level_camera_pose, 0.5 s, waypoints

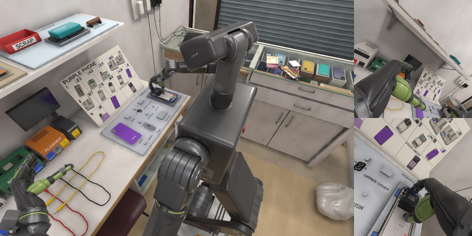R -133 737 894, 1 100 3, -88 -1 48, 68, tips 15 4 124, 24 87 125, 6 88 125, -10 41 62, -22 39 57. L -370 464 245, 19 18 97, 97 11 -21, 96, tips 15 12 123, 21 -106 124, 4 -106 125, -13 -107 122, -28 -104 102. Base. Camera 773, -1 75 66, 100 1 0
R467684473501600503412499548068t500500500i500500500m500500500r500500500l500500500 L407616311519518597597511479096t500500500i500500500m500500500r500500500l500500500 B500500500

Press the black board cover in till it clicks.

R466682474501600503412499548066t500502500m500501500r500499503l500500502
